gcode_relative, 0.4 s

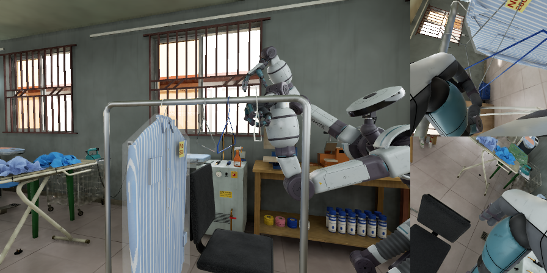R 745 -214 1531, -13 0 -99, 99 0 -13, 119, tips 21 -14 152, 30 130 154, 6 130 155. L 711 427 1259, -16 64 -75, -88 -43 -19, 0, tips 19 -50 134, 29 -63 135, 9 -54 86. Camera 710 1269 1247, 25 -97 -4, -97 -25 1

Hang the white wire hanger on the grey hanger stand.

T2 G91 G1 X-0.3 Y-10.4 Z-13.5 A-3.3 B0.2 C0.3 S0.2
T2 M100 (thumb) 0.2 -1.5 -0.6
T2 M100 (index) 0.3 1.8 -1.0
T2 M100 (middle) 0.0 0.0 -1.2
